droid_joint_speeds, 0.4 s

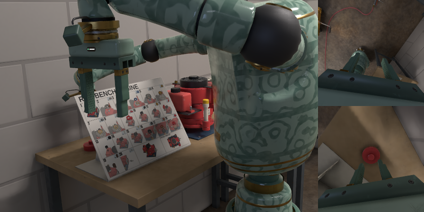R joints 87 46 -95 69 114 -90 37, 571 -365 849, -1 0 -100, 22 -98 0, 40. L joints 115 66 -87 95 150 -137 -46, 470 403 1111, 0 0 -100, 79 -61 0, 64. Torso joints 305. Base. Camera 440 1032 1263, -10 -97 -24, -99 12 -5

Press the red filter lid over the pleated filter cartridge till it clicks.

[-0.05, -0.09, -0.07, -0.16, 0.00, 0.11, -0.02, 0.63, 0.00, 0.00, 0.00, 0.00, 0.00, 0.00, 0.00, 0.42, 0.000, 0.000, 0.000, 0.000]
